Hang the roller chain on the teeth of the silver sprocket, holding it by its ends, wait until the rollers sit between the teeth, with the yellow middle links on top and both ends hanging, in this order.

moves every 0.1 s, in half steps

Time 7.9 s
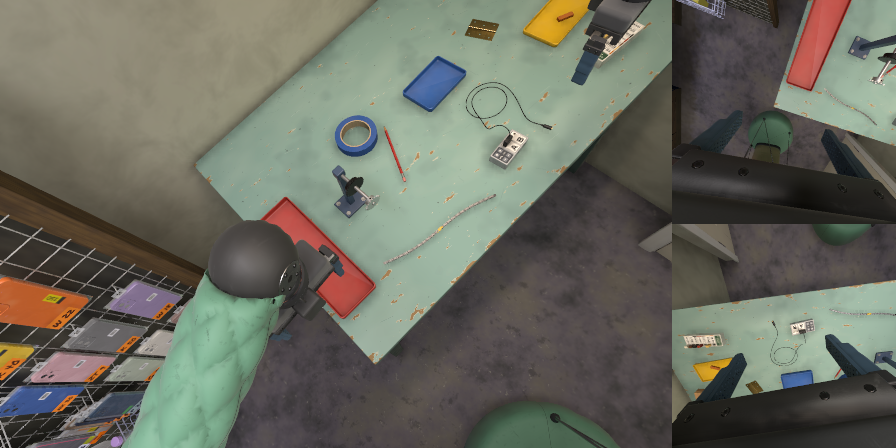C566 R585650376500600500434500425110e697612319 L465643276500600500566500575110e423605157

R500496496500500500490 L500498496500500500490
R494508490500494502500 L504512508502510500500
R481528479502486504481 L511532524506524500482
R473540473502482506500 L513548534508534498500
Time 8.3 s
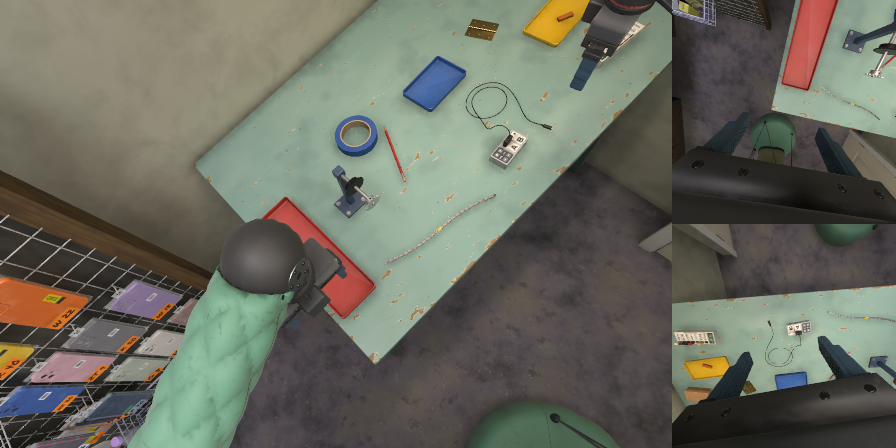C566 R583655374498600501439499420091e698614319 L466648279500600502574498567091e422608160

R471542471500482506491 L513552536508538498491
R473540471500480508500 L515550534508538500500e493542538
R473540471502480508490 L517548531508538500490e495540538
R475540471502480508500 L519546529508538498500e495542536
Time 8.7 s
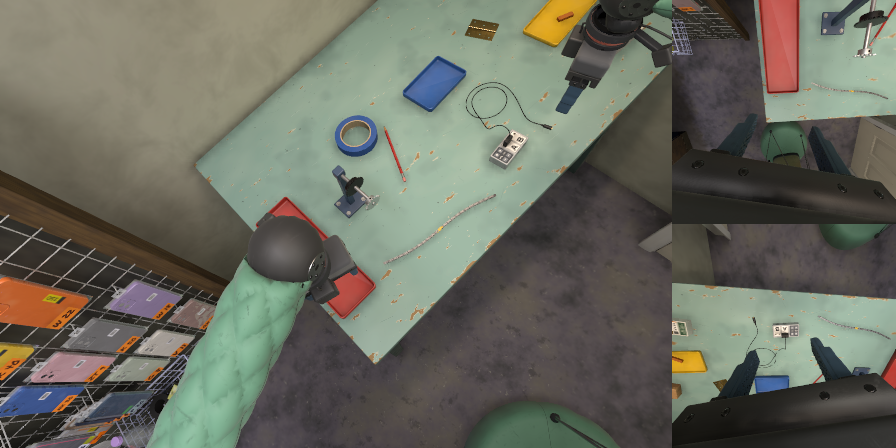C566 R577664368493600501452497413072e698621322 L469660287503600507590494543072e420617166

R475538473500480508491 L515546530508536498491
R475540473500480508500 L515548530508536498500
R475538475502480506490 L515546530510538498490
R475540475502480506500 L515546528510538500500
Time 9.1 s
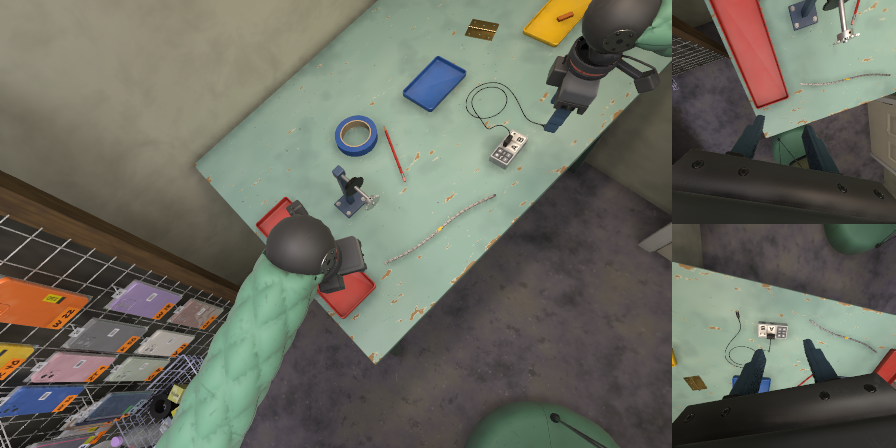C566 R571673363488599500466496406053e698626324 L473670294507599512598491516053e418626171

R477538477500480508491 L515544524508538500491
R479538477500482508500 L517542523508536498500e499542530
R479538479500480508490 L517542523508538498490
R477536479502480508500 L515542522508538500500
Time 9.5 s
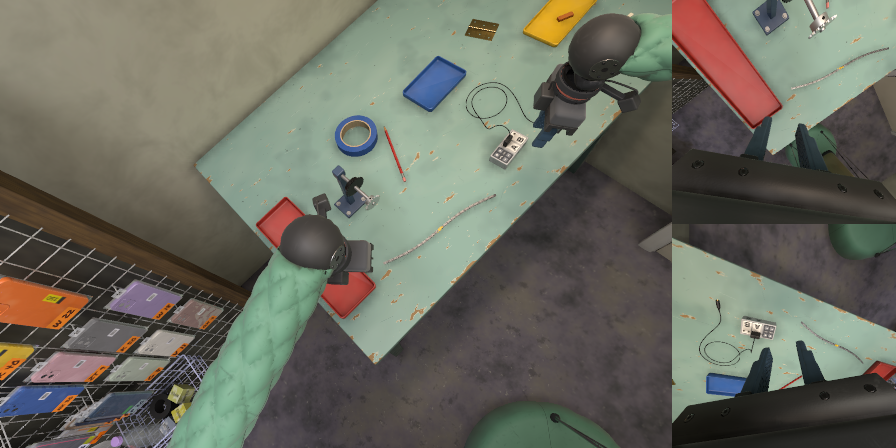C566 R566683359483599498480495402034e698631326 L476680300512598514599490487034e418634176

R479536479502480506491 L515542520508536498491
R479534479502480506500 L515542520508536498500
R479534481500482508497 L513538518510536500497
R481534483500482508500 L515538516510536500500e503542522
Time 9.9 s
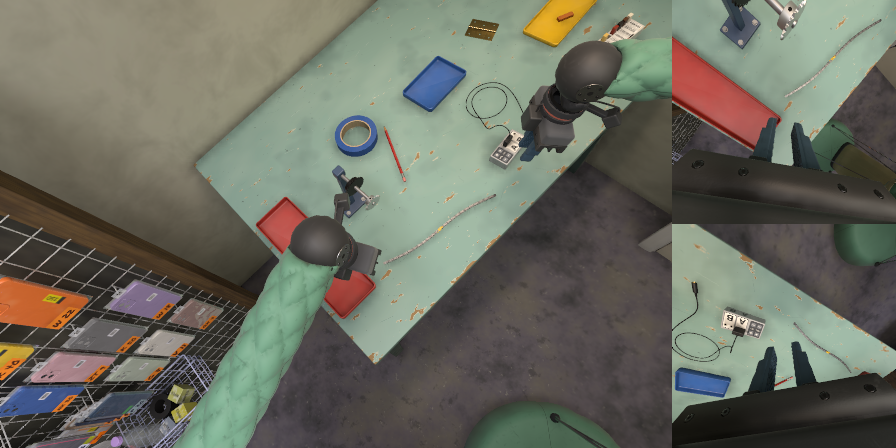C566 R561691356478598496495495400022e697633328 L479690305517597516591491460022e417644180

R483534483502480508500 L517538515508538498500e505544526
R483534483502480506500 L515536516508538498500e507540528
R483534483500480506500 L516538513508538498500e507546528
R483534483500480508500 L514536512508536498500e507548526
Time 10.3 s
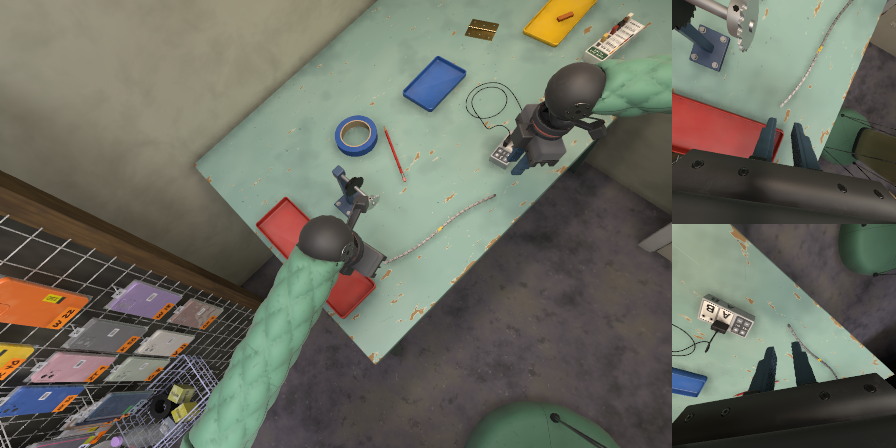C566 R557699353475596494510496401022e695635329 L482698308523596516576492436022e418652184

R483532485502480508500 L512536510508536500500e507542522
R484532487502480508500 L514534510508538500500
R486530486500482506500 L514534508508536498500
R488530488500482506500 L514534508508536498500
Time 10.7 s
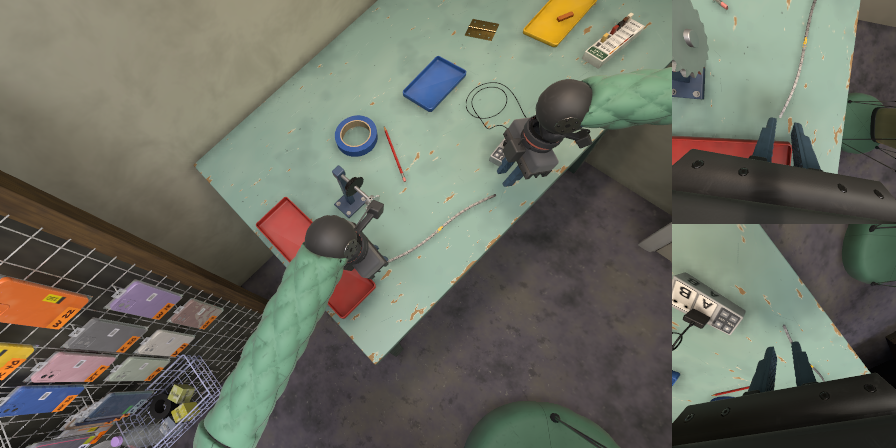C566 R554707350471595490524498403022e693637331 L485707311528595514556496417022e419660187

R486532488502480508500 L514534506508536498500
R486536488502482508500 L516538505508532500500
R484542489500488504500 L516544505506524500500e511536520
R488532490500494502500 L514534504504514500500e511526520
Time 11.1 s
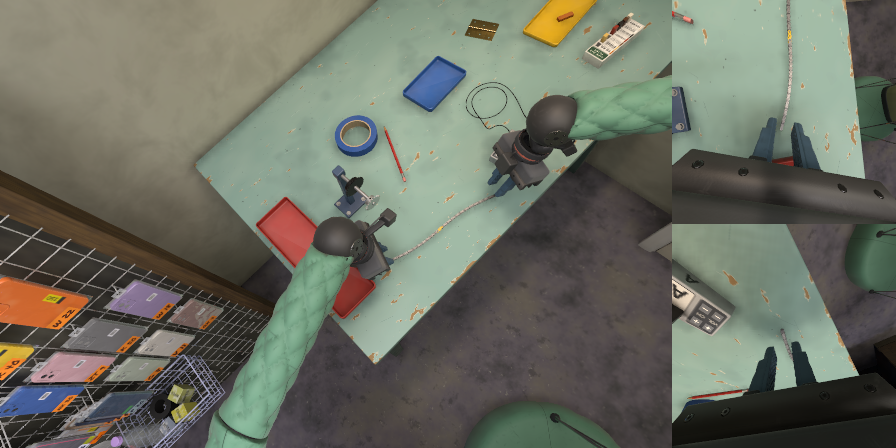C566 R550716348468594487535499406022e690636333 L488716313532594512536500407022e420668190

R494514494 L506516500e509516516
Le504508508
R502494496 L502494498
L502496498500500500500
